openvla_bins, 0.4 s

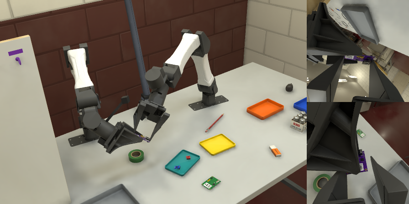R -49 122 1211, 83 55 12, 5 14 -99, 56. L -37 116 1217, -29 80 -52, 92 39 10, 59. Camera 875, -6 -87 -49

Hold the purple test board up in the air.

128 128 128 127 127 128 191 130 128 127 127 127 125 191
